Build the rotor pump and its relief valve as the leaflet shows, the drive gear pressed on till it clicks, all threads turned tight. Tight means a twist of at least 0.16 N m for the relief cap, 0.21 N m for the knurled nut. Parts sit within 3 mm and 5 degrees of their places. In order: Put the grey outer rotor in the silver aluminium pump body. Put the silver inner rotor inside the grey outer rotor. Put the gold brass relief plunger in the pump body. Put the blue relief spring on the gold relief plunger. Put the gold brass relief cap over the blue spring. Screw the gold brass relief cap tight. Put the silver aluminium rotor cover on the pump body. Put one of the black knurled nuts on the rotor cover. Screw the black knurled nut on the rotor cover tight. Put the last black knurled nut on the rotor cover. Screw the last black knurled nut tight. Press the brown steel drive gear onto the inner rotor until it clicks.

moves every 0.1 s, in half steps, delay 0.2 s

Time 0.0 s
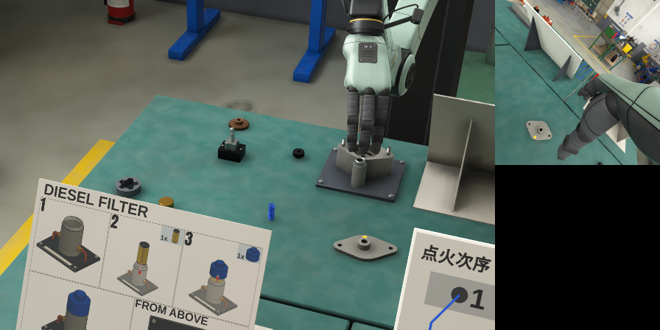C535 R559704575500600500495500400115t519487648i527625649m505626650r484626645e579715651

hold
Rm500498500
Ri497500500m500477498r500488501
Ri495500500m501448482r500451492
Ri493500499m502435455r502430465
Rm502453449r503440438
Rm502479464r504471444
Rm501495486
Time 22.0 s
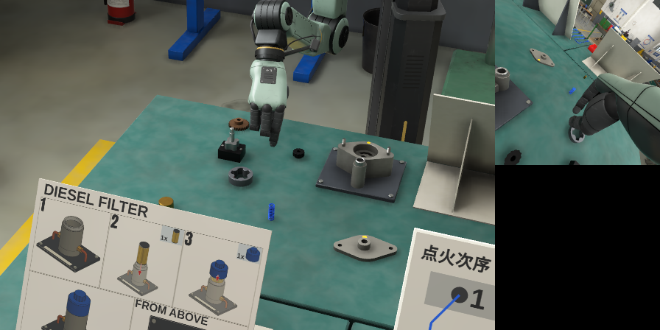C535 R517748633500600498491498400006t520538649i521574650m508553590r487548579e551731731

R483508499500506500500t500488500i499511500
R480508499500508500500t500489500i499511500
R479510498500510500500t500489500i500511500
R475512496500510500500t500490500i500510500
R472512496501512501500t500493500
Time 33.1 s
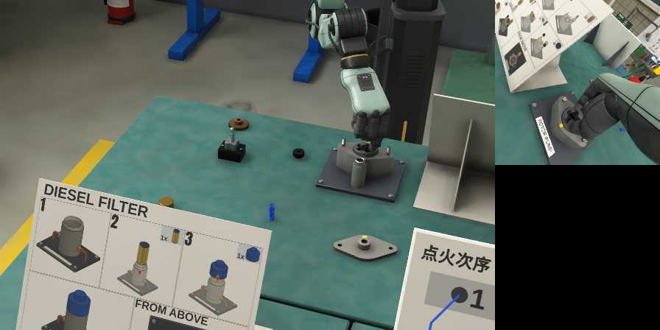C535 R572755642500600500529500404012t520534648i521578650m508552589r487548580e554731748

R500510500
hold
hold
hold
R496486501t500501500i500499500
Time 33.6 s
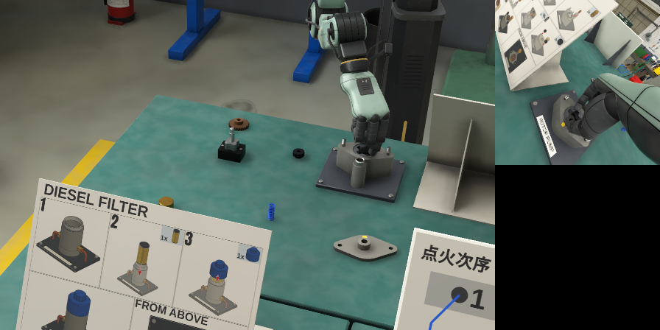C535 R572757642500600500529500404014t520532649i521580650m508553590r487548580e554731749

R489474502500502500500
R467468506500506500500
R443470510500514500500
R422476513497524500500
R409482517497532500500
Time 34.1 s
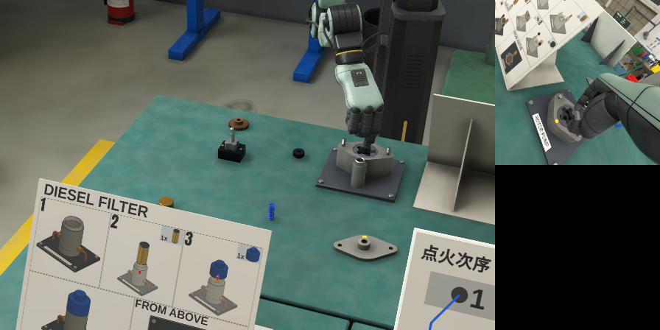C535 R562750643501600500522499402013t520533649i521579650m508553590r487548580e555731749

R402490518499536501500
R399496518499538501500
R399498518499538501500
R398500520500536503500
R398500520498538504500
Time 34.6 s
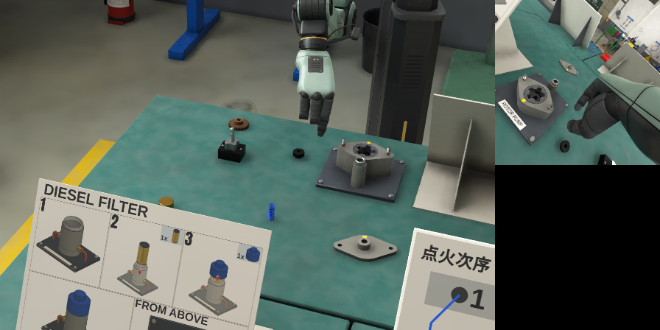C535 R535748648501600497488497401013t520533649i521579650m508553590r487548580e560730753

R399502518498538504500
R399502518500538503500
R399502518500536503500
R406504517498532504500
R415508514498526504500
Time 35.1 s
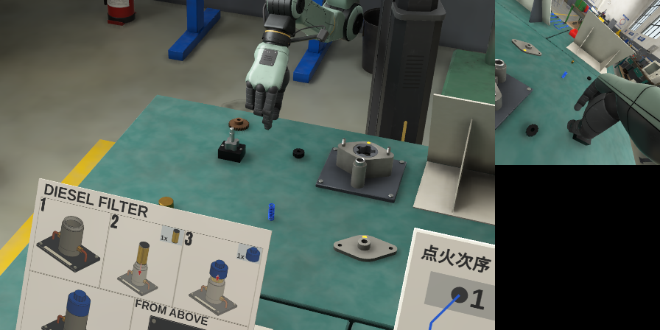C535 R508748653499600495456496410013t520533649i521579650m508553590r487548580e562731748

R432508512500518503500
R450510508
R473514503
R490516501500502503500
hold
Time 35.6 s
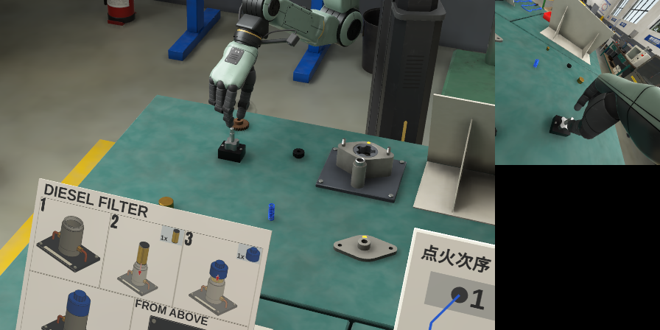C535 R494751656498600495446495416013t520533649i521579650m508553590r487548580e561731744

hold
hold
R500502500
R500504500
R500510500
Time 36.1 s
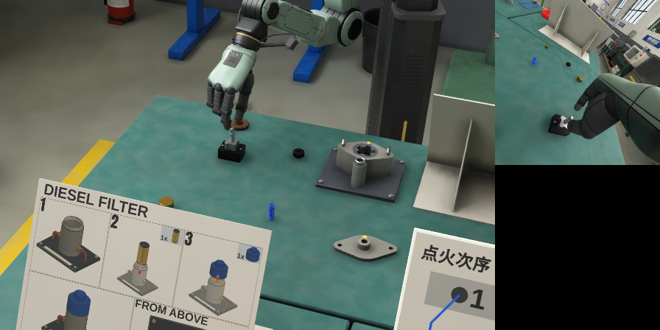C535 R494752656497600495446494416013t520533649i521579650m508553590r487548580e562731745

R501518501501500499500
R501524501
R500524500
R500524500
R500522500
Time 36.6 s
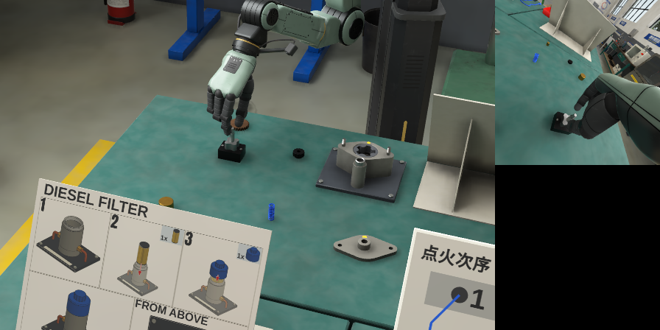C535 R494757656498600496446495416013t520533649i521579650m508553590r487548580e563731746

R500516500
R500510500
hold
hold
Rt500502500i500497500
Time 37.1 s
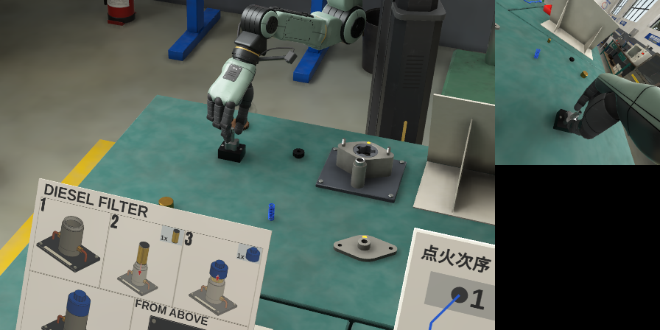C535 R494761656498600496446495416013t520533649i521579650m508553590r487548580e564731747

Rt499506500i500494500
Ri500494500
Rt500505500i501494500
Rt500505500i501494500
Rt501505500i501494500
Rt500505500i500499500
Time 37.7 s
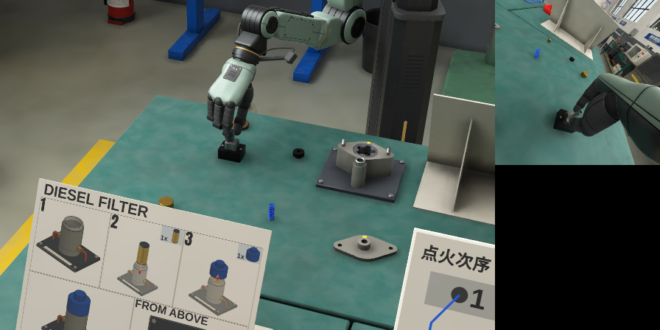C535 R494761656498600496446495416004t519540649i521572651m508553590r487548580e564731747

Rt500501499i500498499
Rt500506498i501491497m500500499r500500499
Rt501511496i502485495m500499496r500500496
R500498500t502515495i503482494
R500486500t502516495m500500496r500500496
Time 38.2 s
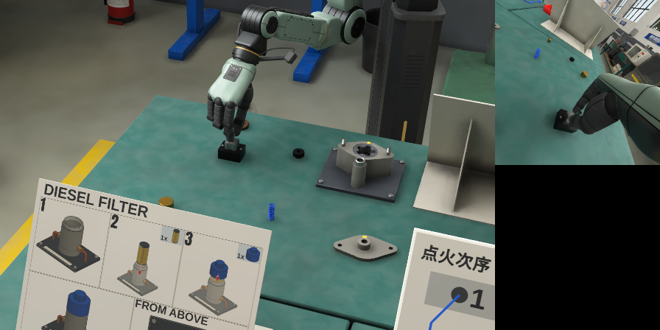C535 R494761656498600496446495416000t519543649i521569650m508553589r487548579e564731747

R500472500m500500496r500500497
R500458500i503485495m500500496r500500497
R503446500m500500496r500500497
R514434492501498501500m500500496r500501497
R529430484503496500500
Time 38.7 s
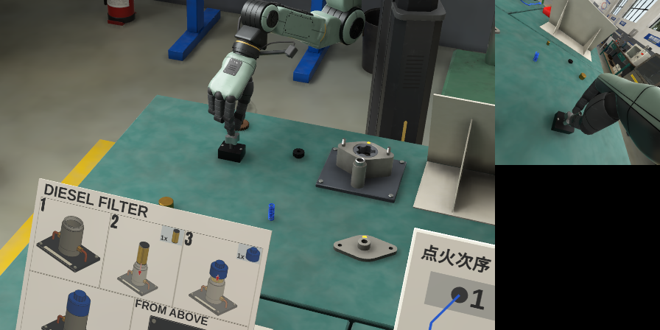C535 R495752656497600495446495416000t519543649i523568651m508552582r487548573e562731745

R547440477501496499500m500500496r500501497
R562454472501496499500
R560474471500494500500
R550488475t504515495m500502498r500501498
R537496484
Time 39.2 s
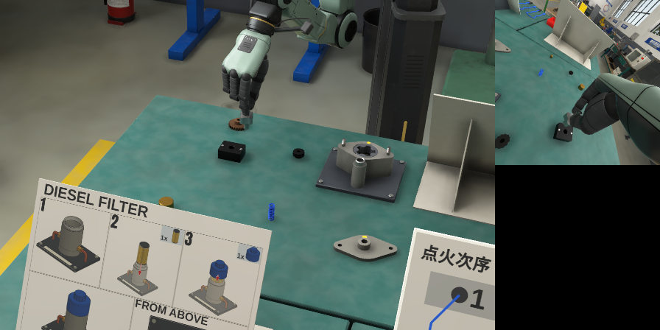C535 R506739651497600496449495414000t518543648i523568651m508552577r487550569e557731741

R527498488500498497500
R532500487500496497500
R542498483499496499500
R560498479499496499500
R577500477500494500500
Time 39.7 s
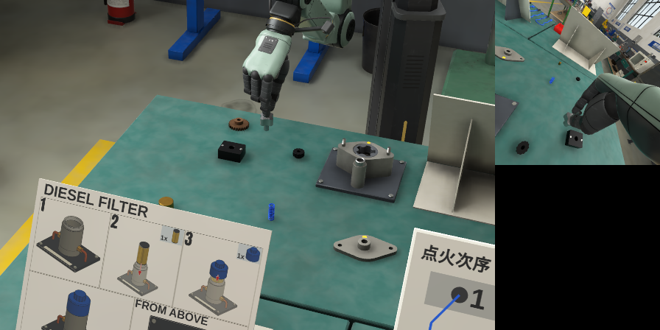C535 R517738645498600496451495413000t518544648i523568651m508554575r487551567e557731741

R591500480500494500500
R597500483499494499500t505515495i501485494r500501500
R588498491499494499500
R574498497500494497500
R555500500
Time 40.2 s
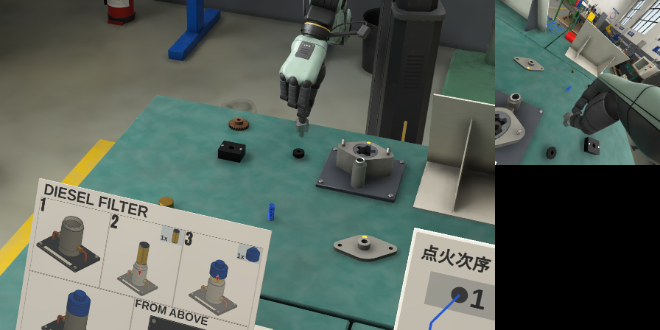C535 R539738641497600496455495411000t519543648i522568650m508554575r487551567e555731743

R540500501501496499500
R532500502
R532498502
R545500504499496499500
R561504503
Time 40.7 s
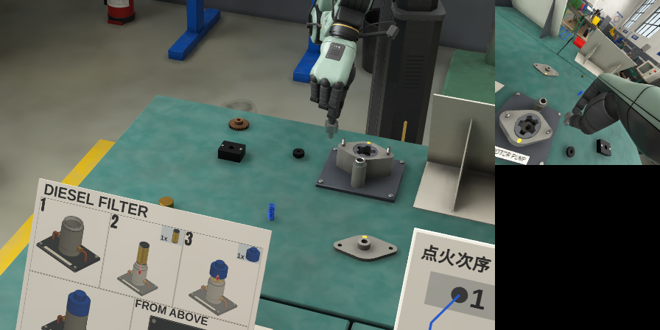C535 R553738641497600496458495409000t520543649i522568650m508554575r487551567e554731743

R568514505500496500500
R566522506501496499500
R545532504
R521538502
R507534502
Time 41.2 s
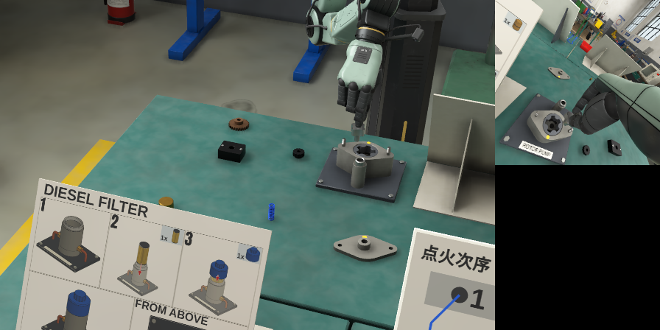C535 R569743642498600496461495408000t520543649i522568650m508554575r487552567e553731743

R501526501
R500514500
hold
hold
hold
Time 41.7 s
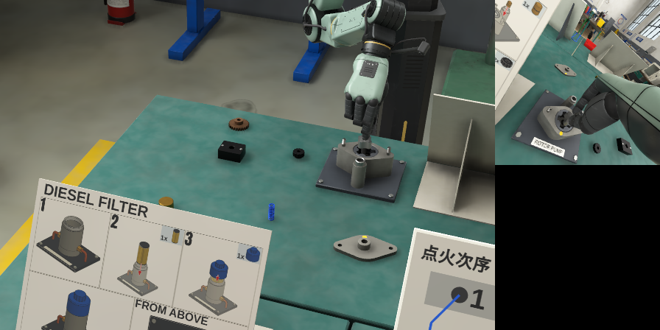C535 R570749642498600496461496408000t521543649i522568650m508554575r487552567e552731746

R501500499499504501500
R503502497500514503500
R504504496501514504500
R502506496
R499508499500502500500
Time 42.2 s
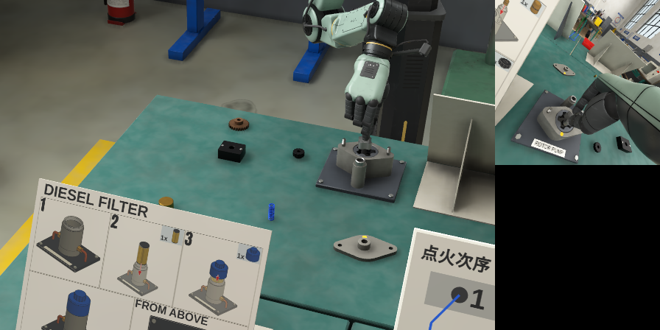C535 R570749642497600496455495411000t521543649i522568650m508554575r487552567e552731744

R499508501
R501508501t502515495
R500510500
R500510500
R500510500
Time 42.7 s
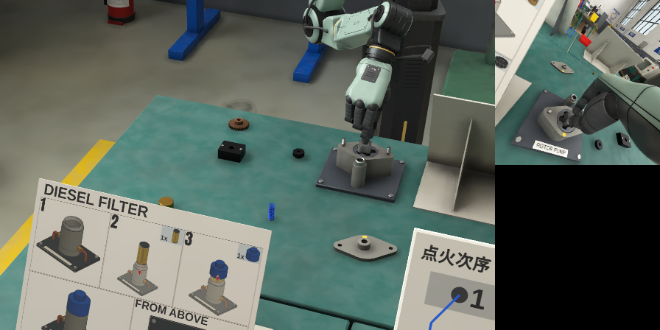C535 R570752642496600496454495411000t520543649i522568650m508554575r487552567e552731745

R500508500
R500508500
R500508500
R500510500
R500508500
